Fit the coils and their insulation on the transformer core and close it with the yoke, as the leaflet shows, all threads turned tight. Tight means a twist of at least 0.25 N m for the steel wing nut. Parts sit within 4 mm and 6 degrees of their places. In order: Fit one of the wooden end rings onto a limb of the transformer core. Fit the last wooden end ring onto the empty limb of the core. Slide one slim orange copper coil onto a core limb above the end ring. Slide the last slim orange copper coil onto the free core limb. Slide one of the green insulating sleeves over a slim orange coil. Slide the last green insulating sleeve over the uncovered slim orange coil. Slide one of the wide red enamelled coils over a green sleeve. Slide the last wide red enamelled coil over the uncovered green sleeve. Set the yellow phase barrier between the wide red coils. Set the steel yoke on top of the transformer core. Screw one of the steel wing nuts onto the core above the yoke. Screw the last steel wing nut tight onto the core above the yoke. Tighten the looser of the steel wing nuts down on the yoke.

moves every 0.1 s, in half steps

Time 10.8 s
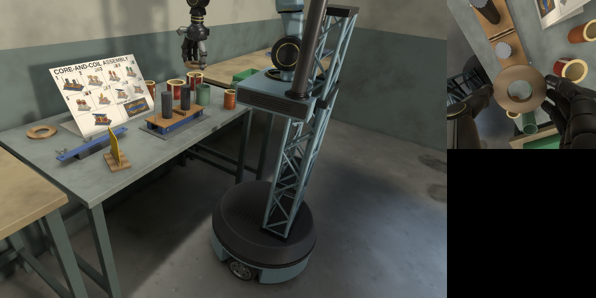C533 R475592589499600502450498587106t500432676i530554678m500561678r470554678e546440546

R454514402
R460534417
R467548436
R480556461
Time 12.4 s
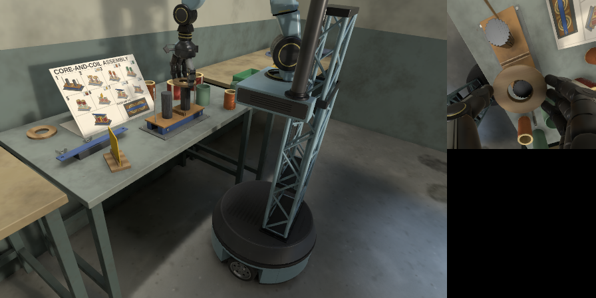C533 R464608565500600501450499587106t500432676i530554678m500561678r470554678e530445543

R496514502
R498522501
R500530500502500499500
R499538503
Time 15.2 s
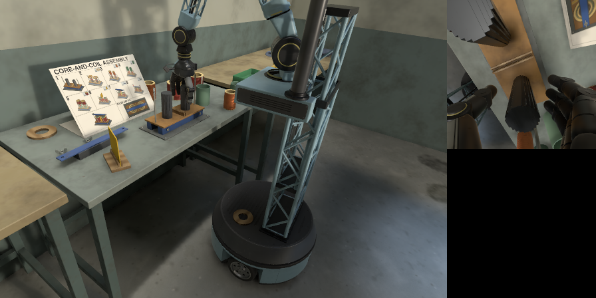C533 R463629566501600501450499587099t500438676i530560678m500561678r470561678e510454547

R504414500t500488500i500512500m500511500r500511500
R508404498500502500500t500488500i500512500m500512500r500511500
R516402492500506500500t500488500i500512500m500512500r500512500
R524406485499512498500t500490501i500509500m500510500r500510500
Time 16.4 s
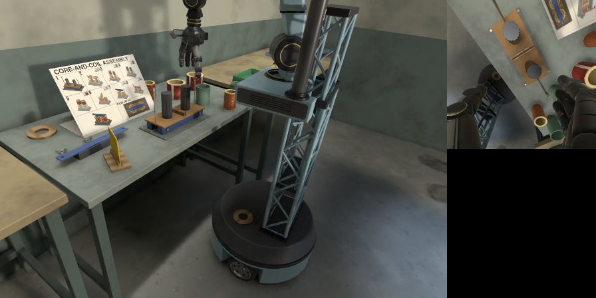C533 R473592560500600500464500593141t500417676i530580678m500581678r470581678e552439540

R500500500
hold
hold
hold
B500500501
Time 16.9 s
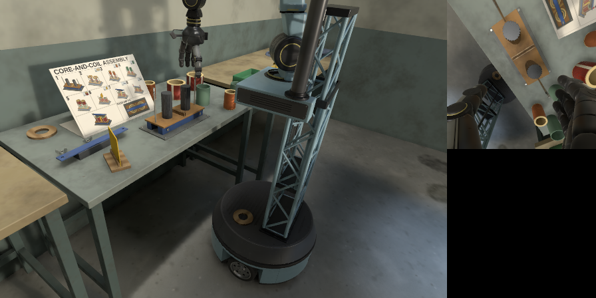C533 R473592560500600500464500593141t500417676i530580678m500581678r470581678e551439540

B500500506
B500500512
B500500519
B500500526
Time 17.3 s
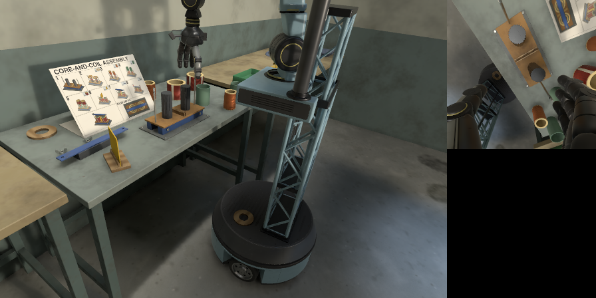C533 R472592555500600500460500592141t500417676i530580678m500581678r470581678e551439539

R499500498 B500500533
B500500538
B500500544
B500500549
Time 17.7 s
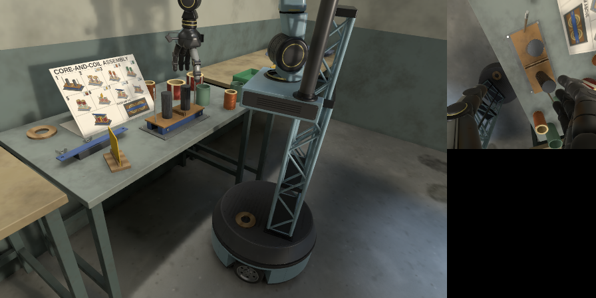C533 R470592541500600500450500586141t500417676i530580678m500581678r470581678e550439535

B500500554
B500500559
R502500499 B500500564
B500500568
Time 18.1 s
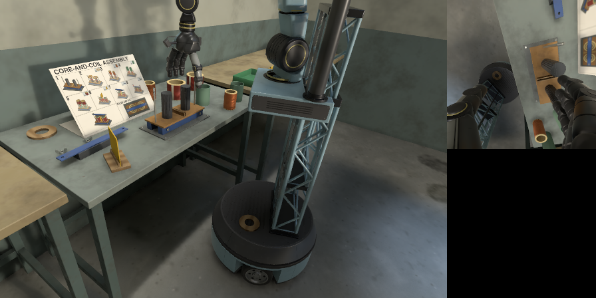C533 R470592520500600500435500576141t500417676i530580678m500581678r470581678e550439529

B500500571
B500500575
R499500498 B500500577
B500500579
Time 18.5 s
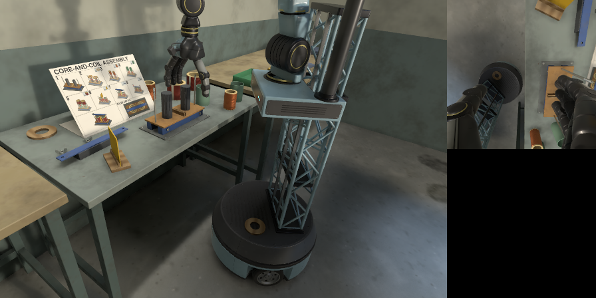C533 R475592494500600500420500560141t500417676i530580678m500581678r470581678e551439521

B500500580
B500500582
B500500582
B500500582
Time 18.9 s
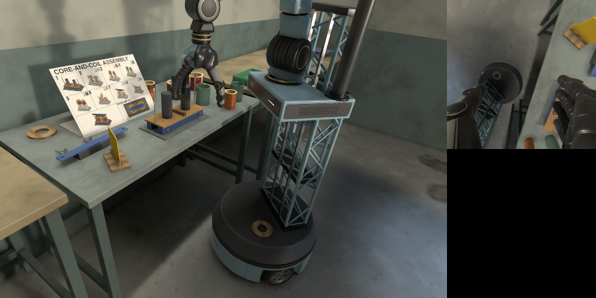C533 R487592468500600500408500539141t500417676i530580678m500581678r470581678e554439512

B500500582
B500500581
B500500579
B500500576
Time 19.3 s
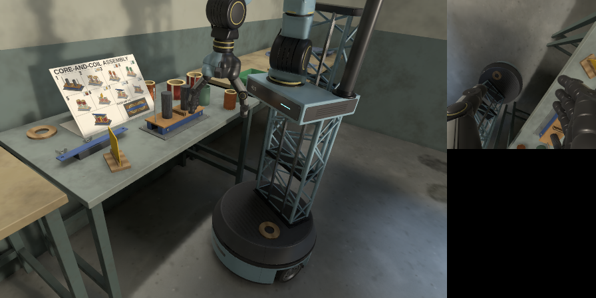C533 R504592447500600500401500516141t500417676i530580678m500581678r470581678e560439505

B500500573
B500500570
B500500567
B500500563
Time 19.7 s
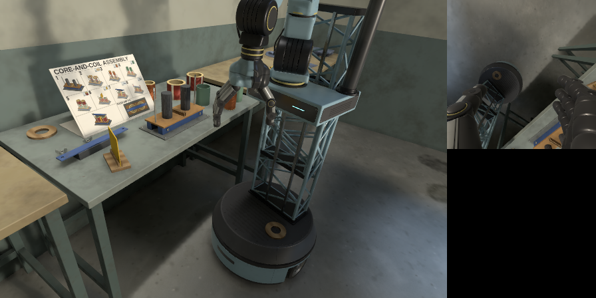C533 R521592433500600500400500498141t500417676i530580678m500581678r470581678e565439500

B500500558
B500500553
B500500548
R498500501 B500500542
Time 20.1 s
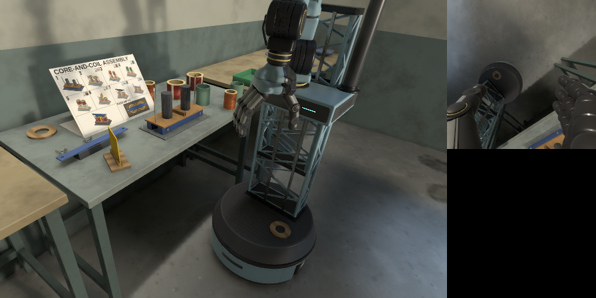C533 R539592423500600500402500480141t500417676i530580678m500581678r470581678e570439497

B500500536
B500500531
R498498501 B500500525
B500500518
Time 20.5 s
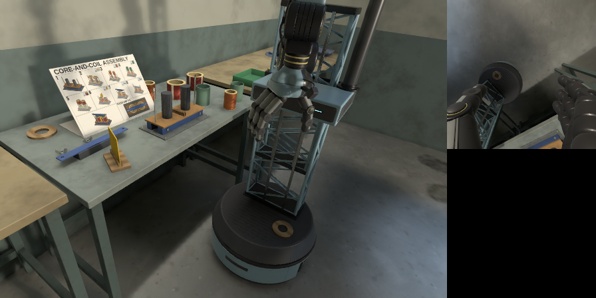C533 R548592420500600500404500472141t500417676i530580678m500581678r470581678e574439496

R498500501 B500500510
B501500504
B508500501
B521500500
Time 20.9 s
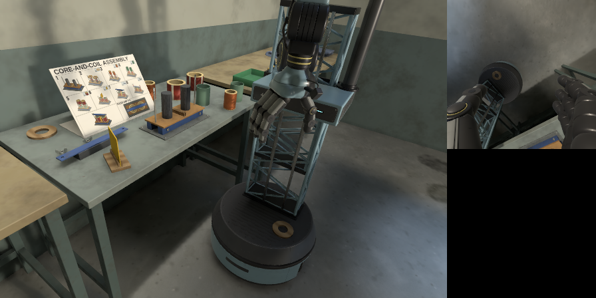C533 R548592418500600500404500470141t500417676i530580678m500581678r470581678e574439495

B536500499
R496502497 B548500499
B555500499
B559500499
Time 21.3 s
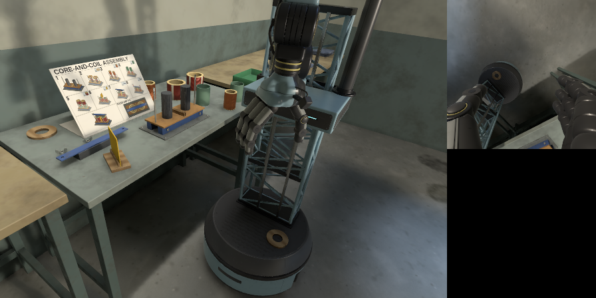C533 R538592403500600500404500471141t500417676i530580678m500581678r470581678e563439480

B559500499
B554500499
B544500499
B532500500
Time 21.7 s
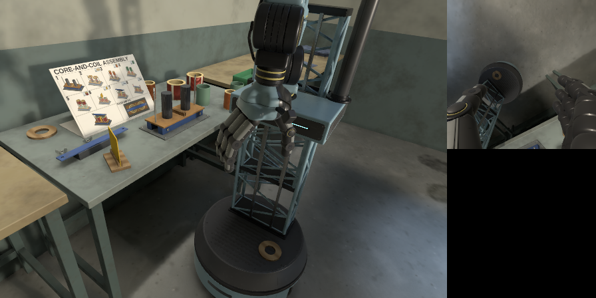C533 R524592383500600500404500471141t500417676i530580678m500581678r470581678e550439461

B517500500
hold
hold
hold
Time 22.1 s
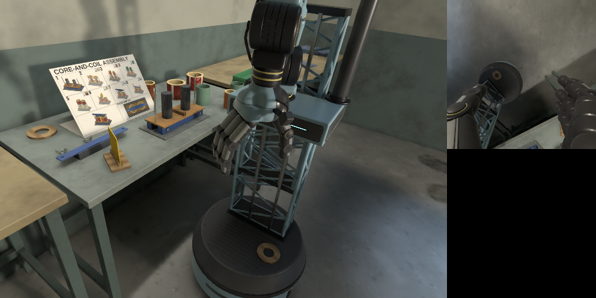C533 R523592381500600500404500471141t500417676i530580678m500581678r470581678e548439457

hold
hold
R501506502e500506500
R500516500e500516500
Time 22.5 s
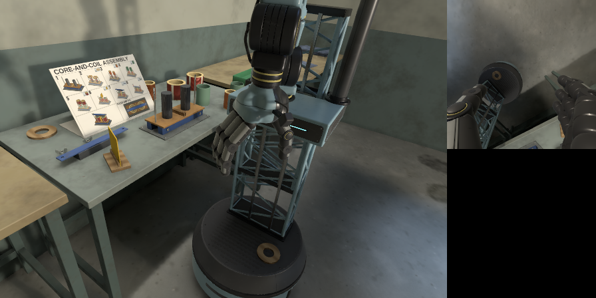C533 R523593381500600500404500471141t500417676i530580678m500581678r470581678e548439457

R500528500e500530500
R500538500e500538500
R500546500e500544496
R500552500e498544492
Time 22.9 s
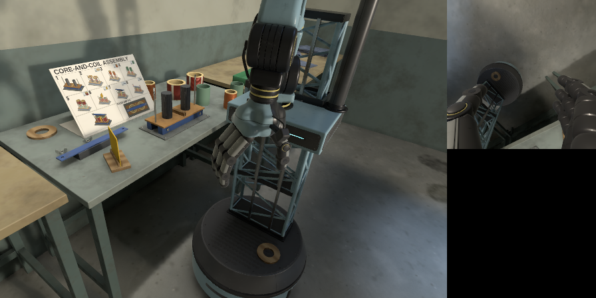C533 R523602381500600500404500471141t500417676i530580678m500581678r470581678e548446457

R500550500e499544494
R498544501e499544498
R500542500e501542502
R500542500e500542500
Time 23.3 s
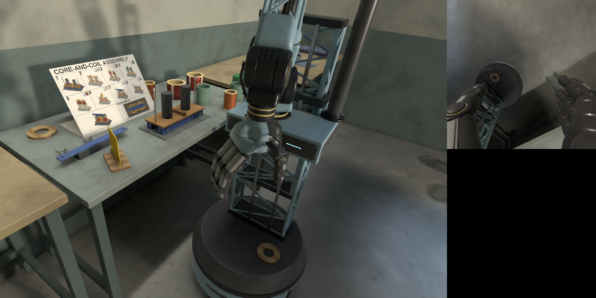C533 R523612381500600500404500471141t500417676i530580678m500581678r470581678e548456456

R500540500e501542502
R498540501e501542502
R501542502e500542500
R500540500e500542500
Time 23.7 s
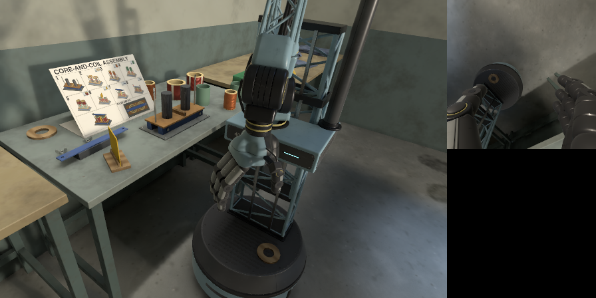C533 R523621381500600500404500471141t500417676i530580678m500581678r470581678e548465456

R500540500e500542500
R500540500e500542500
R500542500e500542500
R500542500e500542500
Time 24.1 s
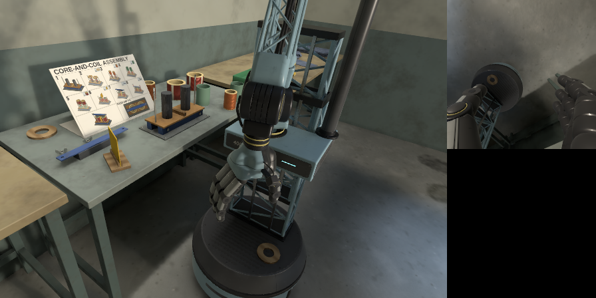C533 R523630381500600500404500471141t500417676i530580678m500581678r470581678e548474456

R500542500e500542500
R500542500e500542500
R500540500e499542503
R500538500e500542504
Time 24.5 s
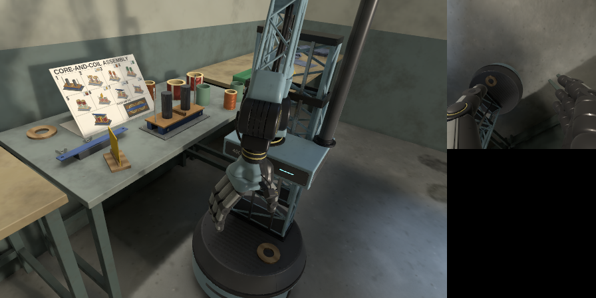C533 R523638381500600500404500471141t500417676i530580678m500581678r470581678e548483456

R498530501e501540511
R500520500e501530511
hold
R500502500
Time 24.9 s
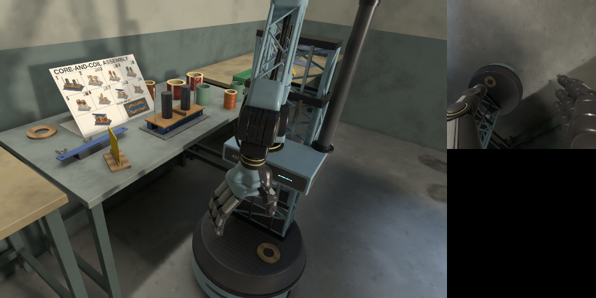C533 R523642381500600500404500471141t500417676i530580678m500581678r470581678e548489458

hold
hold
hold
R500510500
R501520502
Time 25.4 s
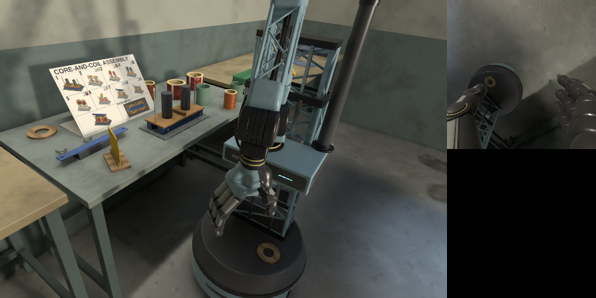C533 R523643381500600500404500471141t500417676i530580678m500581678r470581678e548489457

R503536501
R503552501
R504572500
R505588502
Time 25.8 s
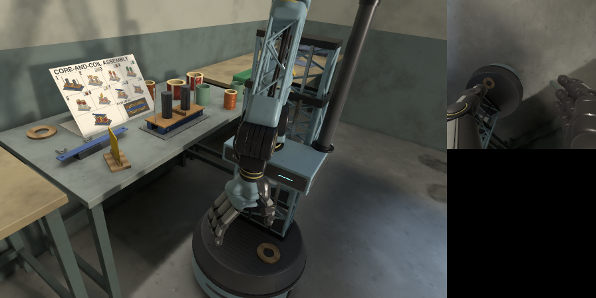C533 R523653381500600500404500471141t500417676i530580678m500581678r470581678e547491447

R507602501
R507610501
R507612501
R506612504
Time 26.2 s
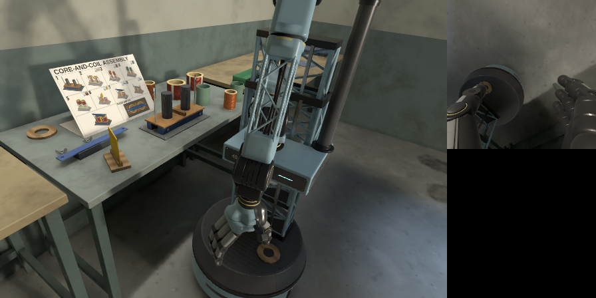C533 R525676381500600501404500471141t500417676i530580678m500581678r470581678e542500423

R510610506
R512606510
R514604513
R515604517
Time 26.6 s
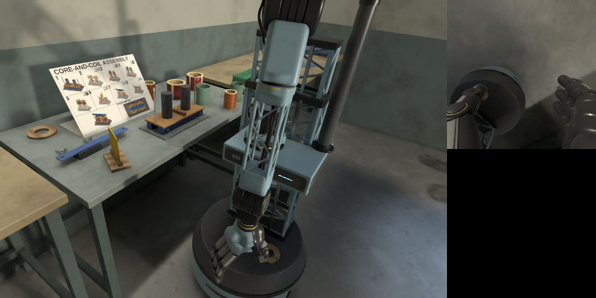C533 R527700383500600501404500471141t500417676i530580678m500581678r470581678e534516401

R517602520498500501500
R519600524
R520598526
R521598528
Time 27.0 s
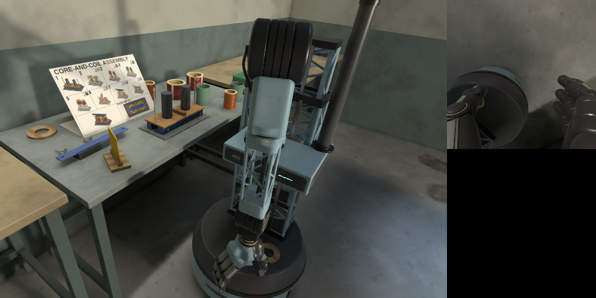C533 R531722388500600501404500471141t500417676i530580678m500581678r470581678e527536383

R525596532
R529592539
R532586544e489612443
R535580552e497612450
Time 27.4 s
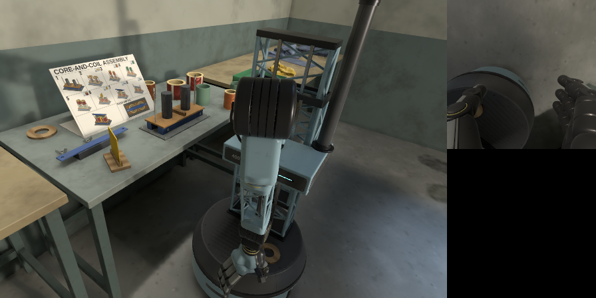C533 R537741396500600500404500471141t500417676i530580678m500581678r470581678e523560369

R541572558e500612457
R544564563e505608461
R544556565
R544550568
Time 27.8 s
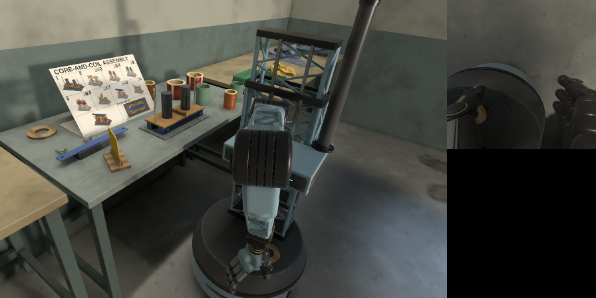C533 R547756409500600500404500471141t500417676i530580678m500581678r470581678e524583360

R544542568
R544534565
R541528562
R540520560
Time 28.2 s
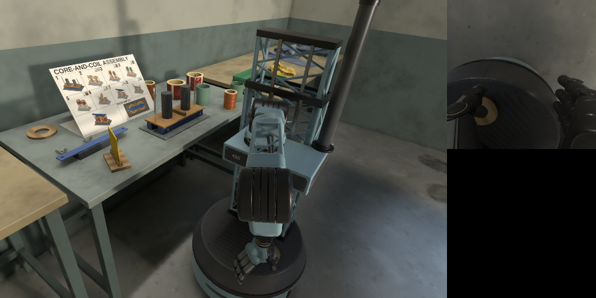C533 R556764423500600500404500471141t500417676i530580678m500581678r470581678e528603356

R540516560e533572490
R539512559e536572495
R538510557e535570498
R537508555e535564498
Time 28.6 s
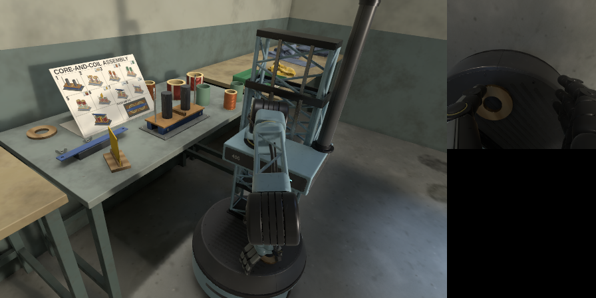C533 R564766435500600500404500471141t500417676i530580678m500581678r470581678e535618355

R536506553
R535504552
R532504549
R530504545
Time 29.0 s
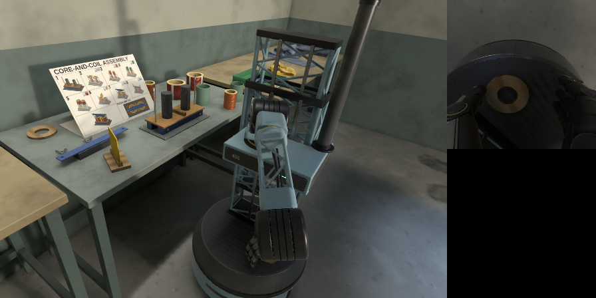C533 R572767446500600500404500471141t500417676i530580678m500581678r470581678e543631356

R525502541
R522502534
R517502525
R510502515e496524505
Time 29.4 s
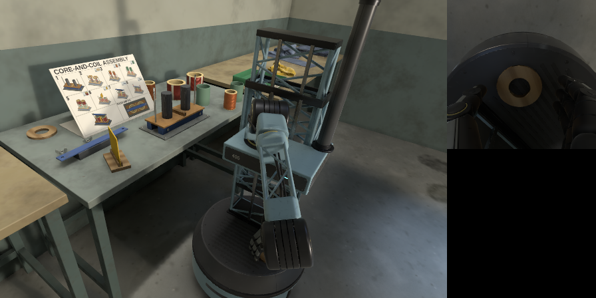C533 R577768454500600500404500471141t500417676i530580678m500581678r470581678e548640357

R505500509e482518505
hold
R503500501
hold
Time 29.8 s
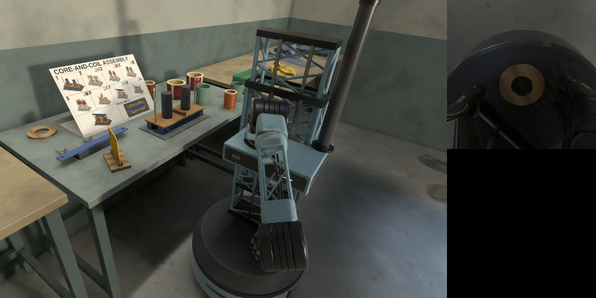C533 R577768455500600500404500471141t500417676i530580678m500581678r470581678e546643358

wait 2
Rt500498499i500503499m500502499r500502499
Rt500488495i500513496m500512496r500512496
Rt500478490i500526490m500525490r500525490
Rt500469483i500530486m500530486r500532485
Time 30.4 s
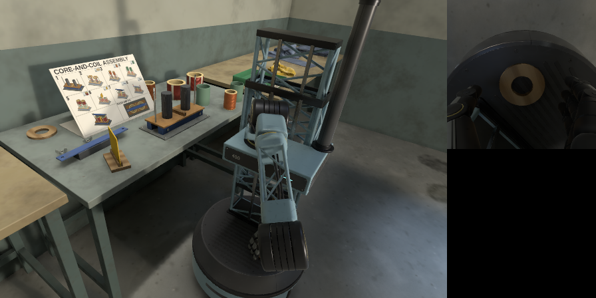C533 R577768455500600500404500471152t500404671i530597673m500597673r470597673e546643358

Rt500474485i500527485m500527485r500527485
Rt500483489
hold
Rt500494496
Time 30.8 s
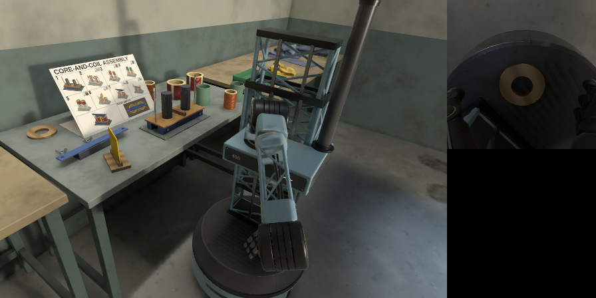C533 R577768455500600500404500471152t500384659i530618661m500617661r470617661e546643358

hold
R500502500t500498498
R500506500
R499514503
R499522503499500503500
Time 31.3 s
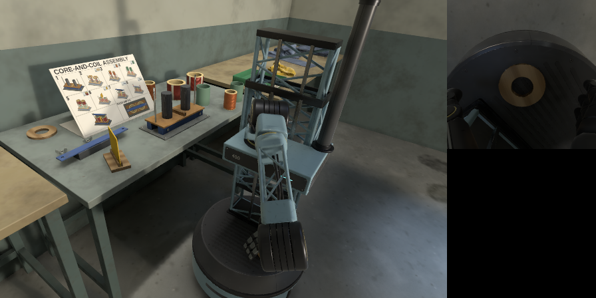C533 R577769455500600500404500471152t500381656i530618660m500617661r470618660e546644358

R498526501
R500526500
R500520500
R501512502
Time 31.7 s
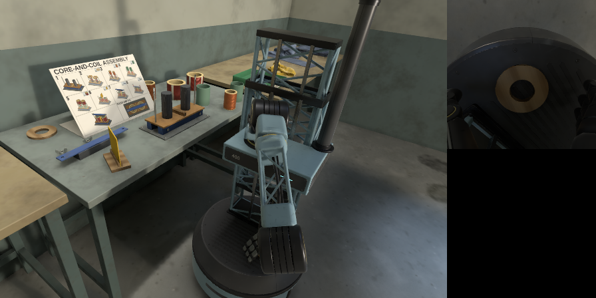C533 R577775455499600500404499471152t500381656i530618660m500617661r470618660e547648359

R500506500
hold
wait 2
Rt500503503i500496502m500496502r500496502
Rt500507506i500492504m500492504r500492504
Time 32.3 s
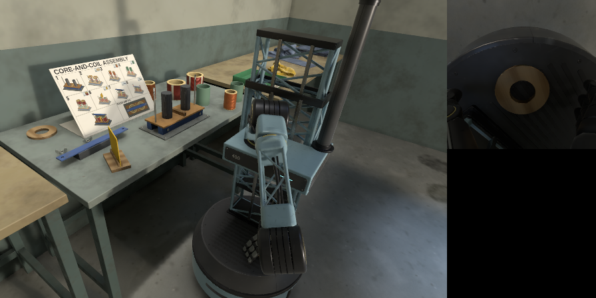C533 R577775455499600500404499471152t500381656i530618661m500617661r470617661e547648359

Rt500510509i500489507m500489507r500489507
Rt500511509i500489507m500489508r500489508
Rt500511509i500489509m500488509r500488509
Rt500511508i500488508m500489508r500488508
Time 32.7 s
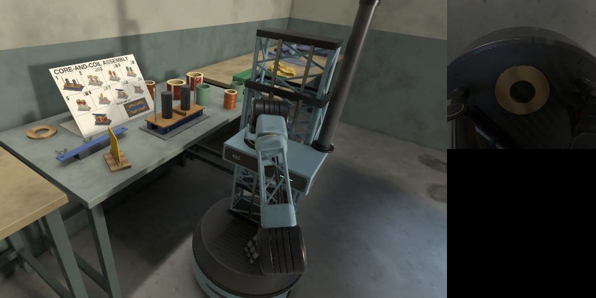C533 R577775455499600500404499471152t500392665i530605669m500604669r470605669e547648359

Rt500511508i500488508m500488508r500488508
Rt500512507i500488506m500488506r500488506
Rt500512506i500489504m500488504r500489504
Rt500512504i500489502m500488502r500489502
